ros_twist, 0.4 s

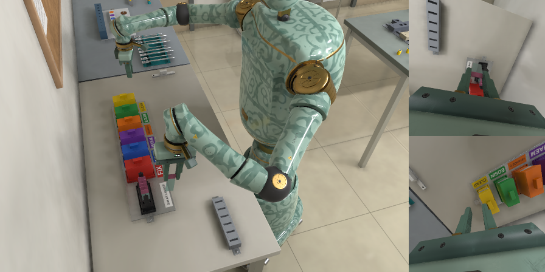R 535 -360 181, 0 0 -100, 26 97 0, 24. L 497 274 232, 17 3 -99, 99 -1 17, 25. Base. Camera 591 909 1039, -21 -67 -71, -96 29 0

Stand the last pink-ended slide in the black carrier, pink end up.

right_twist: {linear: {x: 0.000, y: 0.000, z: 0.000}, angular: {x: 0.00, y: 0.00, z: 0.00}}
right_gripper: {position: 0.024}
left_twist: {linear: {x: 0.133, y: -0.129, z: -0.114}, angular: {x: -0.01, y: -0.16, z: 0.00}}
left_gripper: {position: 0.022}
cmd_vel: {linear: {x: 0.000, y: 0.000}, angular: {z: 0.000}}
